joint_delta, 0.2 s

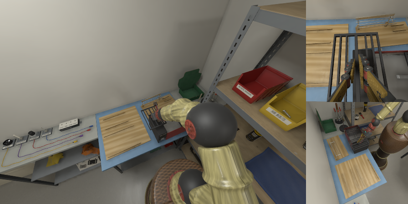R joints 2 -24 75 96 86 6 86, 552 12 251, 54 8 -84, 14 -99 -1, 10. Torso joints 412. Base. Camera 51 169 1050, 62 -19 -76, -29 -96 0

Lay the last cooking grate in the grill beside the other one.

R589461551482477544451490 B500500500
